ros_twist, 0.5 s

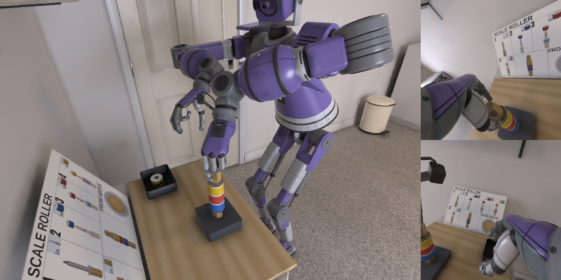R 483 72 236, 14 40 -91, 99 -11 11, 58, tips 15 10 124, 24 83 125, 6 83 125, -10 40 66. L 508 293 213, 0 -1 -100, -72 -70 0, 25, tips 16 -19 124, 15 -74 125, 6 -43 74, -10 -40 66. Base. Camera 712 745 607, -35 -78 -51, -90 44 -7

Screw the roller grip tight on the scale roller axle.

right_twist: {linear: {x: 0.000, y: 0.000, z: 0.000}, angular: {x: 0.00, y: 0.00, z: 0.00}}
right_gripper: {position: 0.058}
right_thumb: {thumb_x: 0.000, thumb_y: 0.000, thumb_z: 0.000}
right_index: {index_x: 0.000, index_y: 0.000, index_z: 0.000}
right_middle: {middle_x: 0.000, middle_y: 0.000, middle_z: 0.000}
right_ring: {ring_x: 0.000, ring_y: 0.000, ring_z: 0.000}
left_twist: {linear: {x: -0.001, y: 0.000, z: -0.001}, angular: {x: 0.01, y: 0.00, z: 1.99}}
left_gripper: {position: 0.010}
left_thumb: {thumb_x: 0.000, thumb_y: -0.023, thumb_z: 0.000}
left_index: {index_x: 0.000, index_y: 0.022, index_z: 0.000}
left_middle: {middle_x: 0.000, middle_y: 0.000, middle_z: 0.000}
left_ring: {ring_x: 0.000, ring_y: 0.000, ring_z: 0.000}
cmd_vel: {linear: {x: 0.000, y: 0.000}, angular: {z: 0.000}}
